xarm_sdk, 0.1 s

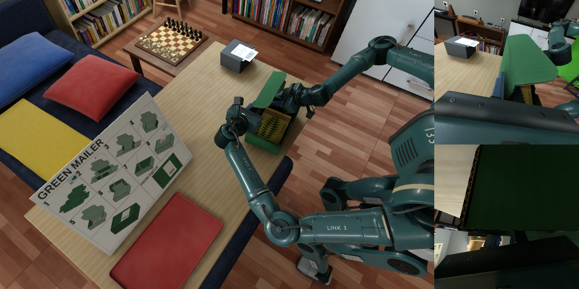R 555 -125 865, 74 -8 -67, -10 97 -22, 25. L 562 29 975, 3 -97 -26, -100 -3 0, 10. Base. Camera 322 618 1704, 30 -44 -85, -82 -57 0
right.set_servo_cartesian([554.7, -125.1, 865.2, -161.4, 45.4, -160.6])
right.set_gripper_position(190)
left.set_servo_cartesian([562.3, 28.8, 974.6, 179.7, -75.2, -88.2])
left.set_gripper_position(78)
base.move(0.0, 0.0, 0.0)

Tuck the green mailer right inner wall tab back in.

right.set_servo_cartesian([554.5, -124.4, 865.4, -161.4, 45.3, -160.6])
left.set_servo_cartesian([561.2, 28.9, 971.6, 178.5, -74.9, -87.6])
left.set_gripper_position(0)
base.move(0.0, -0.1, 0.0)
